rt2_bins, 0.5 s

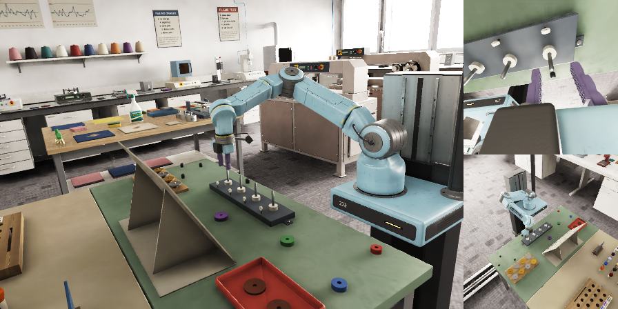R 446 -354 100, -1 0 -100, 0 -100 0, 43. Base. Camera 995 616 481, -49 -82 -29, -85 53 -8

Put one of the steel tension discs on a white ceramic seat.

0 186 143 146 128 128 128 59 128 128 128
